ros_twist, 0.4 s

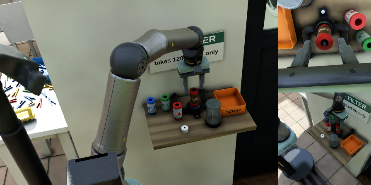R 356 -375 121, 0 0 -100, 1 100 0, 50. Camera -626 -105 952, 77 -5 -63, -16 -98 -13

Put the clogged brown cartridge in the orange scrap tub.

twist: {linear: {x: 0.002, y: -0.001, z: -0.064}, angular: {x: 0.00, y: 0.00, z: 0.00}}
gripper: {position: 0.050}
